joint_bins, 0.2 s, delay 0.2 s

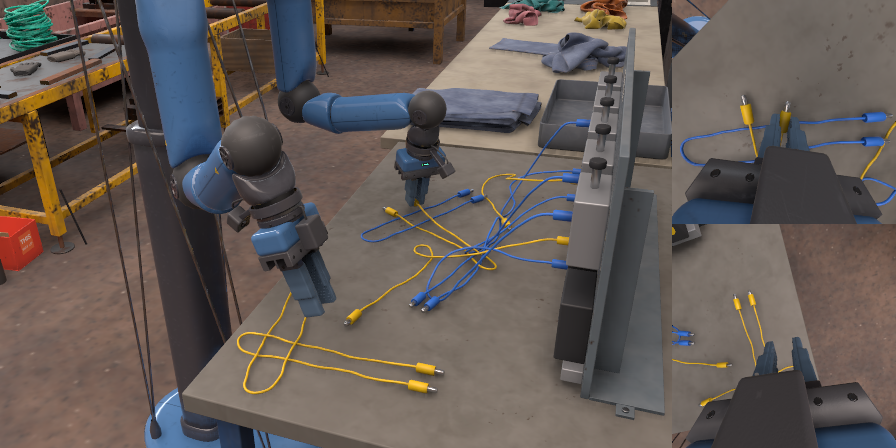R joints 42 1 124 13 -107 -31, 407 -440 172, 37 -4 -93, -9 -100 1, 24. L joints -12 -5 107 -10 -112 139, 362 190 35, -15 19 -97, 77 64 1, 13. Torso joints 775. Base. Camera 732 -1136 681, -35 82 -46, 93 37 -4

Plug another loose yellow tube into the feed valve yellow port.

128 128 128 128 128 128 65 127 136 129 123 131 88 0 128 128 128 128
